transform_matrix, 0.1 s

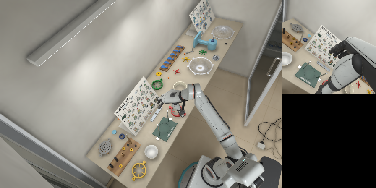R 445 -126 405, 0 0 -100, 100 0 0, 136, tips 21 -15 175, 30 148 177, 6 149 178, -18 150 173, -40 147 146. Base. Camera 116 464 1527, 41 -44 -80, -85 -51 -16
matrix: 0.000 1.000 0.001 0.445 1.000 0.000 0.000 -0.126 0.000 0.001 -1.000 0.405; gripper: 0.136; thumb: 0.021 -0.015 0.175; index: 0.030 0.148 0.177; middle: 0.006 0.149 0.178; ring: -0.018 0.150 0.173; little: -0.040 0.147 0.146
base: 0.000 0.000 0.000

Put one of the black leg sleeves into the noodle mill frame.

matrix: 0.000 1.000 0.000 0.445 1.000 0.000 0.000 -0.125 0.000 0.000 -1.000 0.405; index: 0.028 0.148 0.177; middle: 0.006 0.135 0.177; ring: -0.018 0.142 0.174; little: -0.040 0.146 0.147
